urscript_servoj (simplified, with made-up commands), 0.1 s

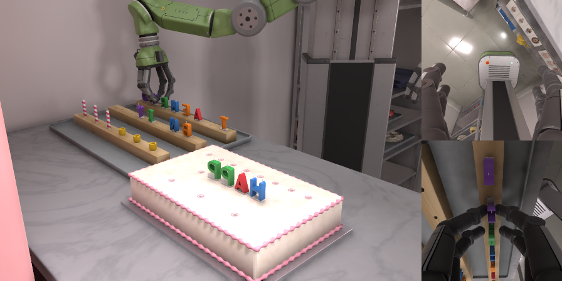R joints 100 -7 54 53 134 138 -104, 37 -597 63, 12 12 -99, -69 72 0, 6, tips 18 -11 147, 18 11 148, -18 19 147, -18 -19 147. L joints -20 -44 86 71 120 148 -130, 377 86 160, 0 0 -100, 0 -100 0, 126, tips 18 74 147, 18 -74 147, -18 -74 147, -18 74 147. Torso joints 814. Base. Camera 1308 -376 414, -93 -5 -36, -4 100 -1
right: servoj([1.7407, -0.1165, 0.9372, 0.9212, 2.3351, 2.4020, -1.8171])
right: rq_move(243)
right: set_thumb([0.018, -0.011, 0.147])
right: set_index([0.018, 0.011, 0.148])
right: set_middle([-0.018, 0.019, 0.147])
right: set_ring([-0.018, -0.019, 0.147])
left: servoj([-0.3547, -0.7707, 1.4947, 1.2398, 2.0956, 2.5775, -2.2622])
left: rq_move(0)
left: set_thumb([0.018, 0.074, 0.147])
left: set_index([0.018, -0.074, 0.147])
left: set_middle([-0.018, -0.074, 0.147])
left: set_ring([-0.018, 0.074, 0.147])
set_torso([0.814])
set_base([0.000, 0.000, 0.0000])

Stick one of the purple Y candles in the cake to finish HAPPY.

right: servoj([1.7406, -0.1179, 0.9374, 0.9227, 2.3356, 2.4016, -1.8166])
right: rq_move(255)
right: set_thumb([0.018, -0.003, 0.144])
right: set_index([0.018, 0.000, 0.144])
set_base([0.000, 0.000, -0.0002])
